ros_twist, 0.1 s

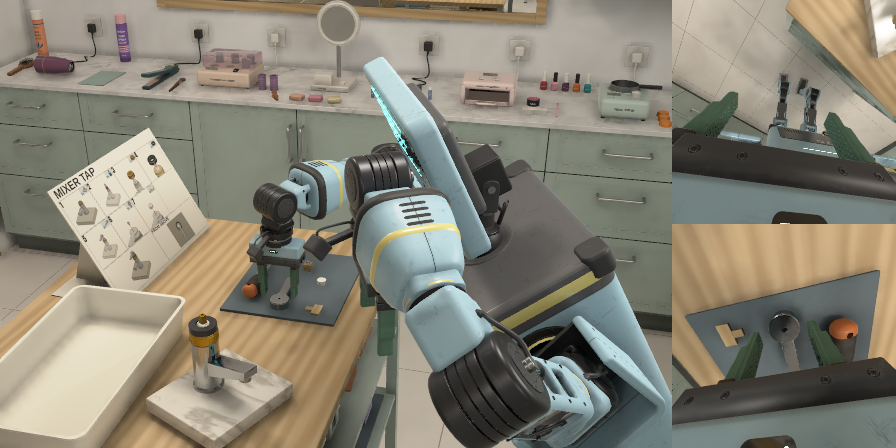R 413 -442 909, 0 0 -100, 92 -40 0, 58. L 324 168 1212, 0 0 -100, 0 -100 0, 110. Base. Camera 516 1082 1825, -13 -89 -45, -99 16 -1

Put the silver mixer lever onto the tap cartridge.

right_twist: {linear: {x: -0.002, y: -0.004, z: -0.064}, angular: {x: 0.00, y: 0.00, z: 0.00}}
right_gripper: {position: 0.058}
left_twist: {linear: {x: 0.000, y: 0.000, z: 0.000}, angular: {x: 0.00, y: 0.00, z: 0.00}}
left_gripper: {position: 0.110}
cmd_vel: {linear: {x: 0.000, y: 0.000}, angular: {z: 0.00}}
